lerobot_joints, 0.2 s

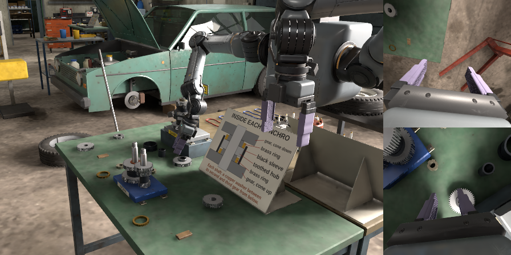R joints 69 89 -114 131 -35 -47 -42, 309 -413 91, 37 -18 -91, -45 -90 0, 49. L joints 144 40 -139 95 -78 38 131, 500 343 446, 0 0 -100, 0 100 0, 94. Torso joints 552. Base. Camera 1099 861 732, -53 -78 -34, -83 56 1
{"right_j1.pos": 68.9, "right_j2.pos": 88.9, "right_j3.pos": -113.7, "right_j4.pos": 131.1, "right_j5.pos": -35.3, "right_j6.pos": -47.3, "right_j7.pos": -41.9, "right_grip.pos": 52, "left_j1.pos": 143.9, "left_j2.pos": 39.6, "left_j3.pos": -139.0, "left_j4.pos": 94.7, "left_j5.pos": -78.4, "left_j6.pos": 37.8, "left_j7.pos": 131.4, "left_grip.pos": 100, "t1.pos": 552.1, "forward.pos": 0.0, "left.pos": 0.0, "turn_left.pos": 0.0}

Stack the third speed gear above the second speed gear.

{"right_j1.pos": 66.1, "right_j2.pos": 92.2, "right_j3.pos": -115.2, "right_j4.pos": 129.6, "right_j5.pos": -30.8, "right_j6.pos": -44.4, "right_j7.pos": -44.5, "right_grip.pos": 52, "left_j1.pos": 143.9, "left_j2.pos": 39.5, "left_j3.pos": -139.0, "left_j4.pos": 94.6, "left_j5.pos": -78.4, "left_j6.pos": 37.8, "left_j7.pos": 131.4, "left_grip.pos": 100, "t1.pos": 552.1, "forward.pos": 0.1, "left.pos": 0.1, "turn_left.pos": 0.0}
